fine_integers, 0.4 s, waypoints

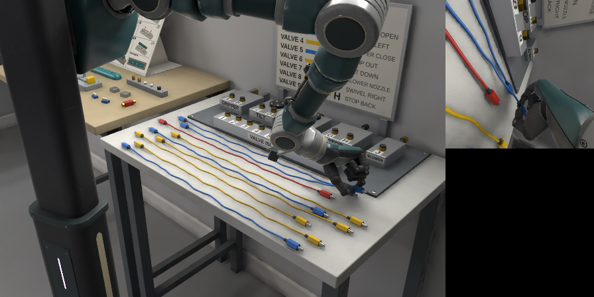R 243 -533 31, -25 -64 -73, 93 -36 0, 0, tips 18 36 106, 18 58 107, 6 44 64, -10 41 58, -21 40 52. Base. Camera -656 -643 600, 79 39 -46, 43 -90 -2
24303,-53303,3143,21333,14587,-8453,27,1820,3569,10556,1836,5833,10715,644,4359,6414,-963,4081,5761,-2139,4016,5208,0,0,0

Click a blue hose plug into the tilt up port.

30968,-46718,7615,21251,14672,-8417,0,1810,4174,10220,1936,5134,10367,644,4460,6262,-1058,4229,5557,-2144,4127,5085,6,1,1
